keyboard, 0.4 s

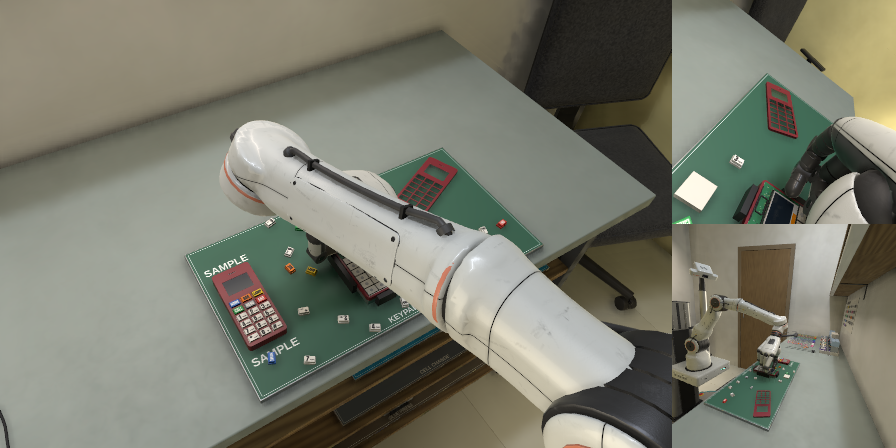R 53 657 498, 3 100 2, 86 -3 51, 24, tips 23 35 155, 24 98 157, 9 62 102, -14 57 87, -31 57 81. Base. Camera 688, 3 77 63, 100 -5 0

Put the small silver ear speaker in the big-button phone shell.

> r9 x15 thumb 1 12 0 index 1 -12 0 middle 0 0 1 ring 0 0 7 little 1 -3 4
